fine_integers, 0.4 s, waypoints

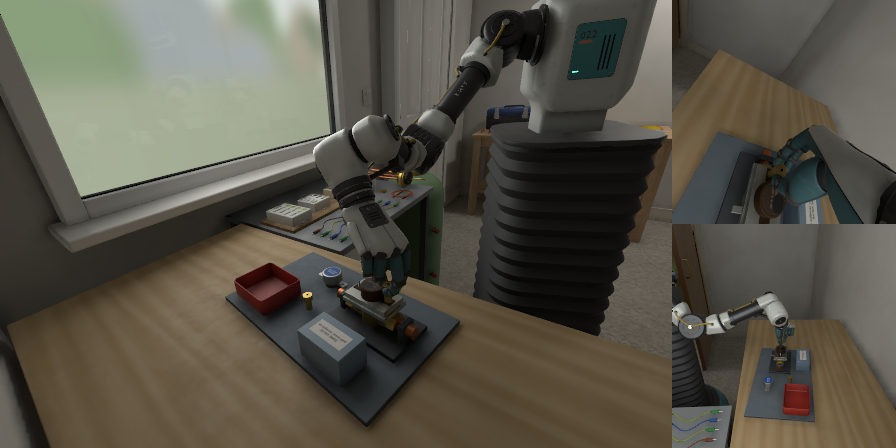R 539 -391 114, 0 0 -100, 71 70 0, 9, tips 16 34 124, 24 58 126, 6 58 125, -10 43 56, -22 42 51. Base. Camera 962 -325 412, -87 -30 -40, -29 95 -8
53934,-39067,11421,-12161,-28936,41,864,1641,3393,12386,2427,5763,12607,609,5752,12504,-972,4287,5574,-2211,4187,5109,0,0,0

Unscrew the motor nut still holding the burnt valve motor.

53852,-39200,11375,-12117,-28939,68,1572,1599,2920,12340,2439,6164,12562,619,6206,12448,-972,4187,5574,-2153,4110,5078,4,-13,-2
